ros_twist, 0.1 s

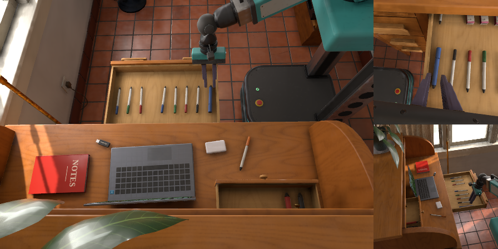R 536 207 74, -7 31 -95, 99 -6 -9, 25. Camera 599 811 1040, 3 -40 -92, -100 0 -4

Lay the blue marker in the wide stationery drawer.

twist: {linear: {x: -0.004, y: -0.009, z: -0.104}, angular: {x: 0.25, y: 0.00, z: -0.03}}
gripper: {position: 0.025}
